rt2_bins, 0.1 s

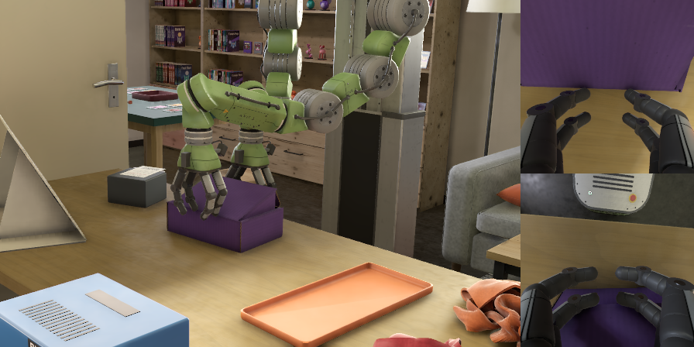R 377 -3 810, 3 1 -100, -13 99 0, 20, tips 19 -18 131, 18 18 131, -18 19 132, -18 -18 131. L 589 62 844, 0 1 -100, -14 99 1, 44, tips 18 30 147, 18 -30 146, -18 -31 147, -18 30 147. Base. Camera 1509 1186 1283, -68 -69 -24, -72 70 2

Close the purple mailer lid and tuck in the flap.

0 129 128 129 128 128 128 215 128 128 128 128 128 128 128 128 128 128 128 128 128 128 128 128 128 128 161 128 128 128 128 128 128 128 128 128 128 128 128 128 128 128
